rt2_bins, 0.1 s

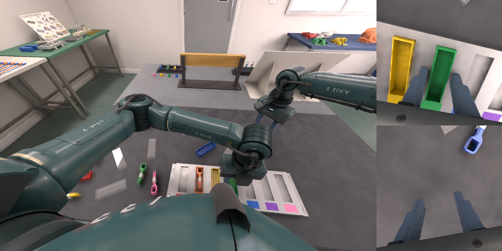R 536 -191 71, -1 0 -100, 65 76 0, 44. L 312 -84 27, 1 0 -100, 14 -99 0, 34. Base. Head 13 46. Camera 108 18 466, 68 16 -72, 22 -97 0

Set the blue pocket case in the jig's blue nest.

0 128 128 128 128 128 128 154 128 128 133 128 128 128 175 128 128 128 128 128
